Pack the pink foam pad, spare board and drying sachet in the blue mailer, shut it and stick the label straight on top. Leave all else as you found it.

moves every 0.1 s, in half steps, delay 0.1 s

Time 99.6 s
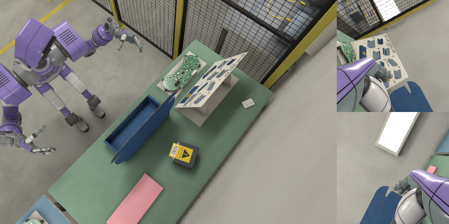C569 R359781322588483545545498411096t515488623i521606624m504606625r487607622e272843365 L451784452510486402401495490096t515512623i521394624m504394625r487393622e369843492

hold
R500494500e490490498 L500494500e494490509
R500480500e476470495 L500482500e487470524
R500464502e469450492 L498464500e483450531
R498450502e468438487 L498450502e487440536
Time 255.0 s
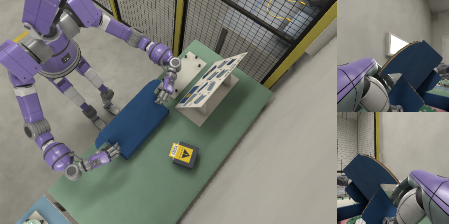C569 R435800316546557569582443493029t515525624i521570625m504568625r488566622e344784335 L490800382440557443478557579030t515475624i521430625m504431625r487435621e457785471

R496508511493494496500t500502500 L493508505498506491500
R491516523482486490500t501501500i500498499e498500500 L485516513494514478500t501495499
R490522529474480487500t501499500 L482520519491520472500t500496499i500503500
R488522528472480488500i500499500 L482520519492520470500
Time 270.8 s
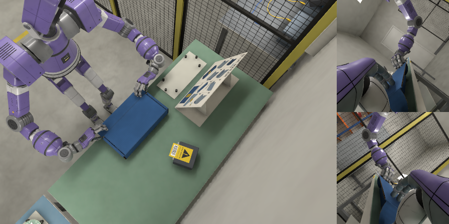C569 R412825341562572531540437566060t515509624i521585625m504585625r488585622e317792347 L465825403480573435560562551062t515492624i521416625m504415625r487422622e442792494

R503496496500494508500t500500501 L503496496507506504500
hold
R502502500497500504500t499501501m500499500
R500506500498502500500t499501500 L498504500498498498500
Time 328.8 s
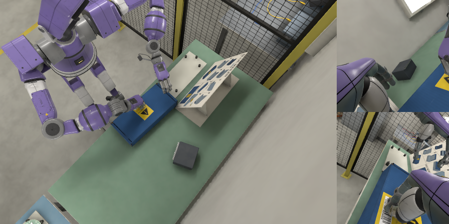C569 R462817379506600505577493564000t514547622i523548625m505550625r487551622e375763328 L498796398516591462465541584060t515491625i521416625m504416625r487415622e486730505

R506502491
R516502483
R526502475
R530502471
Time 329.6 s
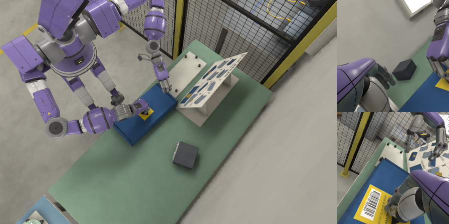C569 R469817372505600505577493564000t514547622i523548625m505550625r487551622e380762330 L498796398516591462465541584060t515491625i521416625m504416625r487415622e486730505

R530502473
R520504482
R508506491
hold
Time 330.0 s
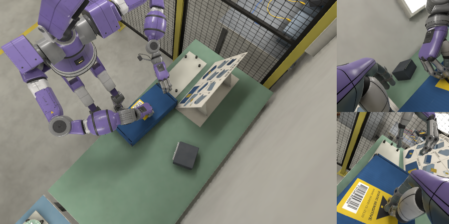C569 R474817367505600505576493564000t514547622i523548625m505550625r487551622e384762332 L498796398516591462465541584060t515491625i521416625m504416625r487415622e486730505

R501508496
hold
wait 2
R500476498500502500500t504516492i497491495m500496498r500504501e498480489 Lt500506500i500494500m500494500r500494500
R498450502498506498500t502491502i499509502m499511502r500516502 Lt500510500i500489500m500490500r500490500
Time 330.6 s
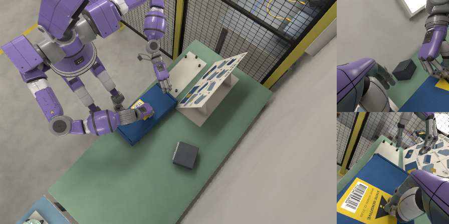C569 R474817367505600505577493564000t514547622i523548625m505550625r487551622e384762332 L498796398516591462465541584061t515491625i521416625m504416625r487415622e486730505

R489446512500514490500t501467504i499533503m499531503r499534501
R479468522501524484500t501460503i500539501m499540500r500535499
R474484529502530482500t500463500i499531498m500529498r501523498
R475490534502534480500i498516498m500514498r501511498
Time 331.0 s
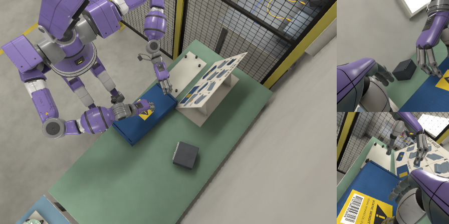C569 R472808370514599503583487554054t515515626i523583627m504585627r487587623e379758327 L498796398516591462465541584080t515501625i521406626m504406625r487405622e486730505

R475494534502534478500r501505499
R476494530500534478500 L500500498
R478494528500534478500r500501500 L502502492504500501500
R480496529500534478500 L502506480508498502500
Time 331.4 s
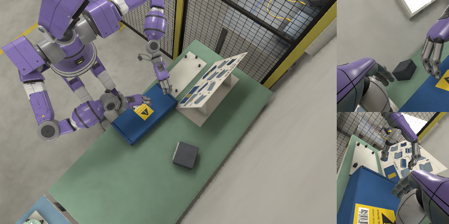C569 R467806376529596499591473533078t515500624i521593626m504593626r488594622e369767328 L498796398516591462465541584080t515501625i521405625m504406625r487405622e486730505

R480498527500534478500 L503516456517496506500
R483500525500534480500 L501522435525496507500e531594439
R483502525500534480500 L495524425531498508500
R483504523500534480500 L490518429533498509500
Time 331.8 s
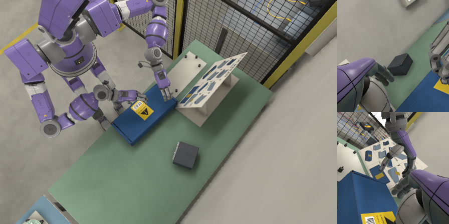C569 R464806382542590491591459510078t515500624i521593626m504593626r488594622e362783337 L499800388513596476461528588081t515501625i521405625m504406625r487405622e490743498

R483506523500534478500 L482518437534498511500
R483508523498534477500 L477514440533498509500
R483512521498534477500 L477512444533496509500
R483514521500534480500e476544577 L476512446533496509500
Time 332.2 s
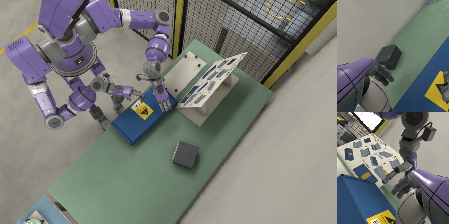C569 R460806386552583481583446489078t515500624i521593626m504593626r488594622e356797352 L495803376506600499459503591081t515501625i521405625m504406625r487405622e496758476

R483518521500534480500e481538576 L476512446533496509500
R484520517498534479500 L476512448533496509500
R484524517498534479500 L481518455527498508500
R487524516500532480500 L484524466520498504500
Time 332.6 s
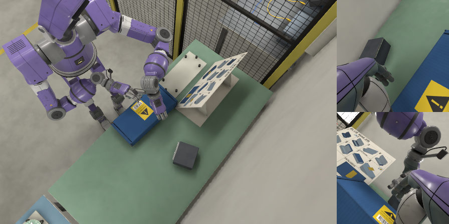C569 R457810389557575468569435470078t515500624i521593626m504593626r488594622e352805368 L489806366499597523457479588081t515501625i521405625m504406625r487405622e496763453

R494534509499524484500 L491536484512498502500
R504542499498514489500 L495544495
R513546488499506496500e508500502 L498548502
R516548483e509498494 L497548504
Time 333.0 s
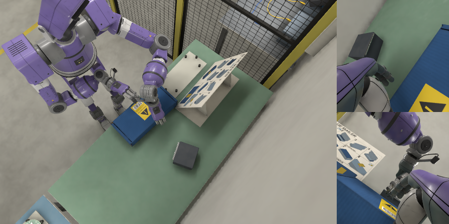C569 R457817390559569459557428461078t515500624i521593626m504593626r488594622e350809378 L488813363497595530457472586081t515501625i521405625m504406625r487405622e494765444

R511532488e507498493 L497532504
R503514495 L500512502
hold
L500500500
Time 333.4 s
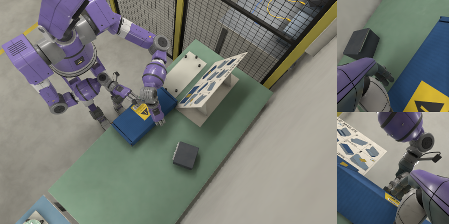C569 R458822388559569459557428460078t515500624i521593626m504593626r488594622e351808377 L487818364497596529457472586081t515501625i521405625m504406625r487405622e492768445

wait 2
R510502492 L492502511
R520502484 L484504519
R520502480 L484504517
R516500483 L490502510
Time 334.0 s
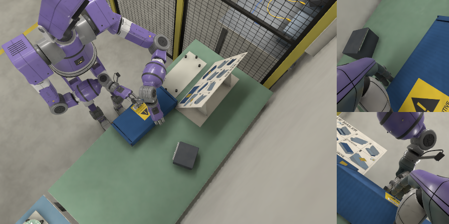C569 R460823386559569459557428460078t515500624i521593626m504593626r488594622e352808377 L486819366497596529457472586081t515501625i521405625m504406625r487405622e493768447

R513500484 L493500507i500502500
R513500486 L493500507i500504501
R515502485t500505501 L494502507i500506501
R513502484t500507501 L495504505i501508501
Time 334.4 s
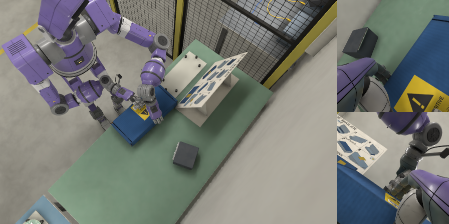C569 R463823384559570459557429460083t515495624i521593626m504593626r488594622e354808376 L484819367497596529456473586084t515501625i520400624m504405625r487405622e493769448

R511502488t500508501 L495504505i501511502
Rt500510502 Li501512502m500503500
Rt500511502 Li501513502
Rt500512502 Li501515502m500504500
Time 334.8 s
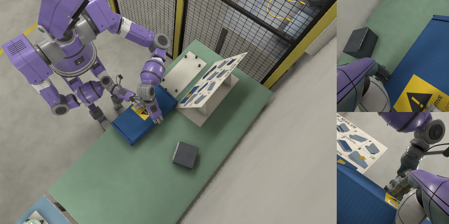C569 R464823383558571460558429460084t515494623i521593626m504593626r488594622e355808375 L484819367497596528456473586085t515501625i520399624m504403625r487405622e493769448

Rt500514502 Li501516502
Rt500515502 Li501517502m500504500
R504502493t500516501 L495504503i502517502
R503502495t500517501 Li502518502m500504500
